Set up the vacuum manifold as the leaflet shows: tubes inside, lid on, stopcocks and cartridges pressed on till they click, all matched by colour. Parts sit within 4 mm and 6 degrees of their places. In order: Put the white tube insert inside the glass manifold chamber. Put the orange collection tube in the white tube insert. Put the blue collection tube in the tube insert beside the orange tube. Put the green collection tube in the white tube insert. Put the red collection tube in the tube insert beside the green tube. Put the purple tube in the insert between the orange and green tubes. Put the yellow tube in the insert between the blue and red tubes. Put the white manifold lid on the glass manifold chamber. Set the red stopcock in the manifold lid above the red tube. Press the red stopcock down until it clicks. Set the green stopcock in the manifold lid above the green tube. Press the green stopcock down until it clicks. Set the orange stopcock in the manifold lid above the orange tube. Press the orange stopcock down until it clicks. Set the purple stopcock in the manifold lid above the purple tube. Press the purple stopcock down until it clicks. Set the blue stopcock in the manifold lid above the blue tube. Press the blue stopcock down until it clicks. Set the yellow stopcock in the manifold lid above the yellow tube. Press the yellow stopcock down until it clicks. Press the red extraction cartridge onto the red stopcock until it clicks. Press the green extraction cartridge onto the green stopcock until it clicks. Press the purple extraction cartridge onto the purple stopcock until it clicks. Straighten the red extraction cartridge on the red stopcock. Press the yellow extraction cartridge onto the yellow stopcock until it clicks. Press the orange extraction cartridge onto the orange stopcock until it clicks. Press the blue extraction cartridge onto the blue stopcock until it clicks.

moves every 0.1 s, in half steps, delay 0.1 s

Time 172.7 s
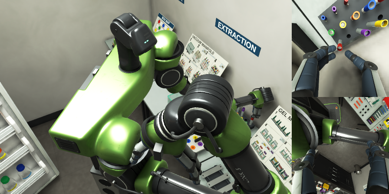C545 R493625323500600500595500468126t500425646i512574647m488574647e545644294 L642801502500600499523502597022t500520646i512481647m488481647e555733464

L496532500
L495540498
L497536499
L497524499
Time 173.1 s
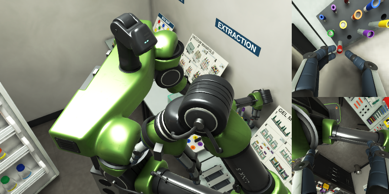C545 R493625323500600500595500468126t500425646i512574647m488574647e545644294 L642806502499600498523502597022t500520646i512481647m488481647e556732464

L497510499500502500500
hold
hold
hold
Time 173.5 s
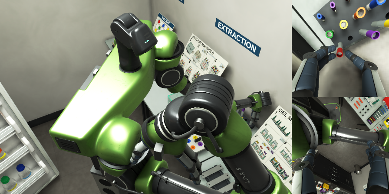C545 R493625323500600500595500468126t500425646i512574647m488574647e545644294 L642809502499600498524502597022t500520646i512481647m488481647e557732464

Lt500495500i500505500m500506500
hold
Lt500494500i500505500m500506500
Lt500494500i500505500m500505500
Lt500497499i500502499m500502499
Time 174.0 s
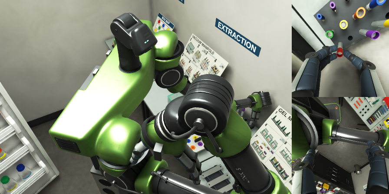C545 R493625323500600500595500468126t500425646i512574647m488574647e545644294 L642809502499600498524502597011t500515646i512486647m488487647e557732464

Lt500490496i500508497m500509497
Lt500483491i500514494m500514494
Lt500481490i500516493m500516493
L498484501
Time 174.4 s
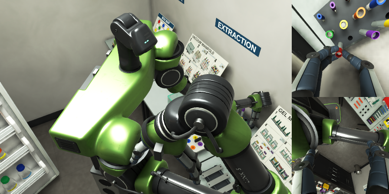C545 R493625323500600500595500468126t500425646i512574647m488574647e545644294 L642809502499600498524502597004t500510644i512489646m488490646e557732464

L498458501
L489430506499494498500t500486493i500513494m500513494
L477410513499482498500t500487494i500512495m500512495
L453406524499472498500t500486494i500513495
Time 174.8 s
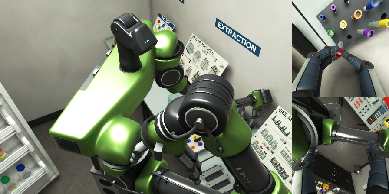C545 R493625323500600500595500468126t500425646i512574647m488574647e545644294 L641801503500600498522502598003t500510644i512489646m488491646e554734464

L431412539499464498500t500484492i500515494m500514494
L410428551499460498500t500482491i500517493m500516493
L400440559499460498500t500481490i500517492m500517492
L394452559499460498500i500517492
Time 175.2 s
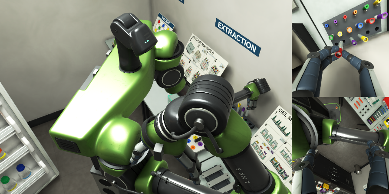C545 R493625323500600500595500468126t500425646i512574647m488574647e545644294 L629786510502600498500502600003t500510644i512489646m488491646e545739465

L390460561499460498500
L388466560499458498500
L386470560500458500500
L383474559500458500500
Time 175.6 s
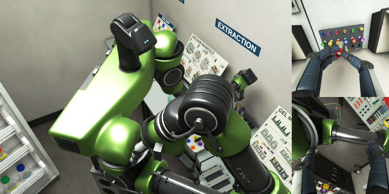C545 R493625323500600500595500468126t500425646i512574647m488574647e545644294 L610779521505600498475503597003t500510644i512489646m488491646e536743467

L383476559500460500500
L383478557501460497500
L381480554502460499500
L381482552502460499500
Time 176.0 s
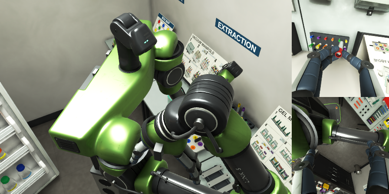C545 R493625323500600500595500468126t500425646i512574647m488574647e545644294 L589775532507600500451503587003t500510644i512489646m488491646e527746468

L380484550502460499500
L379486548501460497500
L378488546502458499500
L377490542502460499500t500483492i500516493m500515493
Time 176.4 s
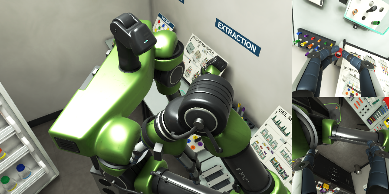C545 R493625323500600500595500468126t500425646i512574647m488574647e545644294 L568772541508600502431504572003t500510644i512489646m488491646e520747469

L376492539502460499500t500482491i500517492m500516492
L374492535502460499500t500483492i500516493m500515493
L374496529502458499500t500487494i500513494m500512494
L372500517502460499500t500485493i500515493m500514494
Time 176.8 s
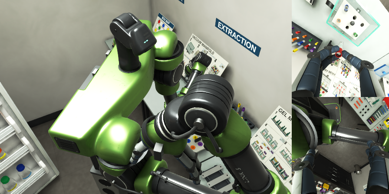C545 R493625323500600500595500468126t500425646i512574647m488574647e545644295 L546771548508600505415504552003t500510644i512489646m488491646e513748469

L373506503502460499500i500514494m500513494
L395522495501466502500i500515493m500514493
L430546490493476503500t500482491i500517492m500516492
L465562492489486504500t500481491i500518492m500517492
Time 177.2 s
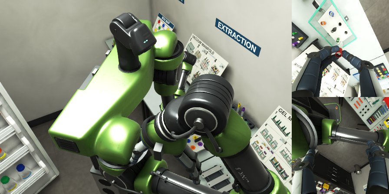C545 R493625323500600500595500468126t500425646i512574647m488574647e545644295 L525773549507599508405504531003t500510644i512489646m488491646e508749465

L488564496484494504500t500486494i500514494m500512495
L497550499487498505500t500488495i500513495m500511495
L498528501
hold
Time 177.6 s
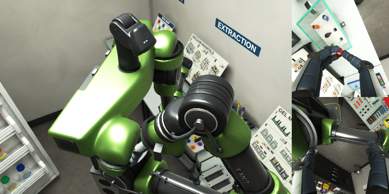C545 R493625323500600500595500468126t500425646i512574647m488574647e545644295 L522784548504600499404504526003t500511644i512489646m488491646e508749466

hold
L497498499
hold
hold
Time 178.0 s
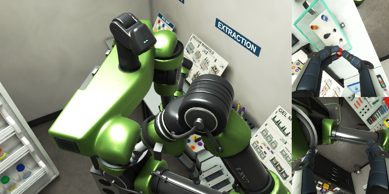C545 R493625323500600500595500468126t500425646i512574647m488574647e545644295 L522784548504600499404504527003t500511644i512489646m488491646e508749466

hold
hold
L496518500498498494500
L496536500496496491500
L495544498
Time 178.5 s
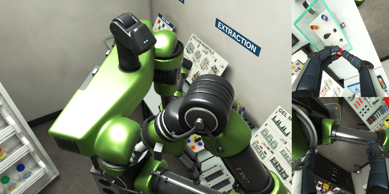C545 R493625323500600500595500468126t500425646i512574647m488574647e545644295 L522787548506600498404507525003t500511644i512489646m488491646e508749466

L496538500
L497528499499502498500
L498520501499506498500
L498512501499514498500
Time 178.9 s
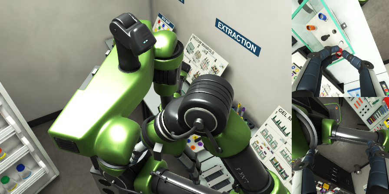C545 R493625323500600500595500468126t500425646i512574647m488574647e545644295 L522793548508600497404509526003t500511644i512489646m488491646e507750465

L498506501502522499500
L498502501502530499500
L498502501502534499500t500486493i500514493m500512494
L498504501500534500500t500484492i500516492m500514493
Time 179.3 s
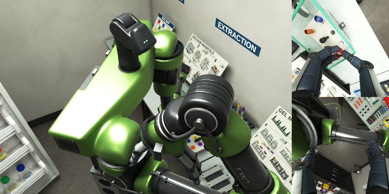C545 R493625323500600500595500468126t500425646i512574647m488574647e545644295 L522794548508600496409509542003t500511644i512489646m488491646e506750463

L498502501500532500500t500488495i500513494m500511495
L498506501500522500500
L498508501500514500500
L498508501
